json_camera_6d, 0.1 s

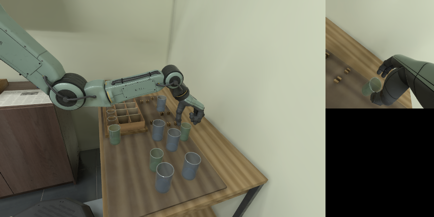R 115 61 747, -11 86 50, 92 -10 37, 61, tips 19 16 149, 31 96 150, 8 96 150, -13 48 80. Base. Camera 1331, 10 -86 -50
{"arm": {"position": [0.115, 0.061, 0.747], "rotation": [-0.368, -0.501, 0.783, 0.924, -0.100, 0.370], "gripper": 0.061, "thumb": [0.019, 0.016, 0.149], "index": [0.031, 0.096, 0.150], "middle": [0.008, 0.096, 0.150], "ring": [-0.013, 0.048, 0.080]}, "base": [0.000, 0.000, 0.000]}

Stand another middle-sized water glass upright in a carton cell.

{"arm": {"position": [0.114, 0.062, 0.748], "rotation": [-0.362, -0.502, 0.786, 0.926, -0.101, 0.363], "gripper": 0.061, "thumb": [0.019, 0.016, 0.149], "index": [0.031, 0.096, 0.150], "middle": [0.008, 0.096, 0.150], "ring": [-0.013, 0.048, 0.079]}, "base": [0.000, 0.000, 0.000]}
